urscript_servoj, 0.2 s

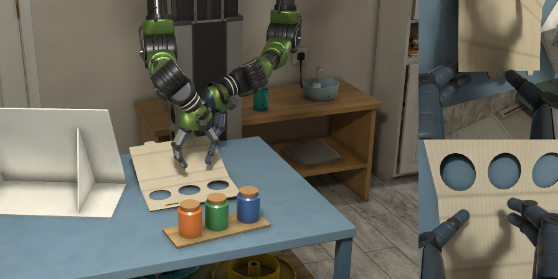R joints 10 13 86 38 -101 83, 559 -245 68, 9 -5 -99, 2 -100 5, 52, tips 0 -35 146, 12 34 147, -12 34 147. L joints -39 -2 93 67 -42 105, 408 -190 81, 15 -56 -82, 12 -81 57, 46, tips 0 32 146, 12 -31 146, -12 -31 147. Torso joints 751. Base. Camera 2184 -733 807, -88 29 -37, 31 95 -1
servoj([0.1802, 0.2286, 1.5062, 0.6631, -1.7557, 1.4521]) # right
rq_move(150) # right
set_thumb([0.000, -0.035, 0.146]) # right
set_index([0.012, 0.034, 0.147]) # right
set_middle([-0.012, 0.034, 0.147]) # right
servoj([-0.6769, -0.0421, 1.6272, 1.1639, -0.7388, 1.8313]) # left
rq_move(162) # left
set_thumb([0.000, 0.032, 0.146]) # left
set_index([0.012, -0.031, 0.146]) # left
set_middle([-0.012, -0.031, 0.147]) # left
set_torso([0.751])
set_base([0.000, 0.000, 0.0000])

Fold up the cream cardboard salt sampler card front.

servoj([0.1932, 0.0665, 1.7048, 0.6369, -1.7666, 1.4051]) # right
rq_move(148) # right
set_index([0.012, 0.035, 0.147]) # right
set_middle([-0.012, 0.035, 0.147]) # right
servoj([-0.6680, -0.0313, 1.5666, 1.2259, -0.7524, 1.7757]) # left
set_base([0.000, 0.000, 0.0003])
